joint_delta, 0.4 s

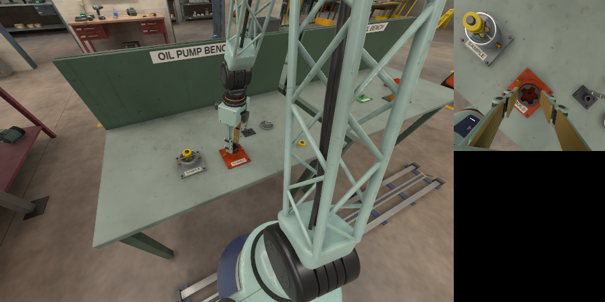R joints 7 20 136 0 24 -43, 522 -59 82, 0 0 -100, 59 -81 0, 61. Torso joints 59. Base. Camera 52 179 636, 60 -26 -76, -40 -92 0

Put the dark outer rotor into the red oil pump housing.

R500508504500487500493
